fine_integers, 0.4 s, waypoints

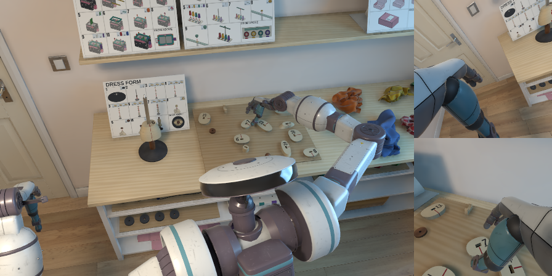R 849 -444 882, 8 44 -89, 98 -18 0, 48, tips 22 11 153, 22 105 154, 9 55 92. L 503 597 1106, 0 0 -100, -100 0 0, 119, tips 22 14 152, 30 -130 154, 6 -130 154. Base. Camera -305 301 2150, 63 -27 -73, -38 -92 1
84916,-44422,88170,-21539,-17922,-5131,4801,2171,1114,15314,2153,10457,15445,857,5453,9244,50283,59693,110562,22189,-22224,55,11900,2153,1369,15189,2990,-12969,15357,580,-13019,15447,0,0,0

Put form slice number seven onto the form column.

85666,-44985,87678,-15875,-21145,-4690,4823,2158,1075,15313,2159,10493,15444,784,5452,9259,50289,59676,110583,22193,-22225,45,11900,2153,1369,15189,2990,-12969,15357,580,-13019,15447,-3,-7,-3
